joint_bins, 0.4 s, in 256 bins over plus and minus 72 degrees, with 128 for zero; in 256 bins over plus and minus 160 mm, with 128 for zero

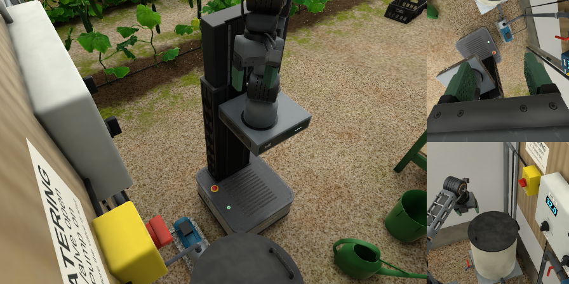R joints 48 -12 84 -1 93 -34, 276 -247 1329, 15 -20 -97, -26 -95 16, 72. Torso joints 494. Camera 679 -602 1742, -55 33 -77, 54 84 -3

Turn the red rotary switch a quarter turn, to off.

126 133 136 116 88 160 195 128
